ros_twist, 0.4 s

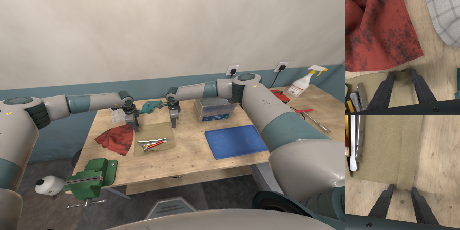R 636 -86 918, 0 0 -100, 100 1 0, 46. L 635 172 918, 0 0 -100, 100 1 0, 45. Base. Head -8 48. Camera 135 -10 1577, 66 -9 -75, -14 -99 0

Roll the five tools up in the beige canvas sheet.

right_twist: {linear: {x: 0.068, y: 0.001, z: 0.000}, angular: {x: 0.00, y: 0.01, z: 0.00}}
right_gripper: {position: 0.044}
left_twist: {linear: {x: 0.070, y: 0.000, z: -0.001}, angular: {x: 0.00, y: 0.01, z: 0.00}}
left_gripper: {position: 0.040}
cmd_vel: {linear: {x: 0.000, y: 0.000}, angular: {z: 0.000}}
head: {pan: 0.00, tilt: 0.00}
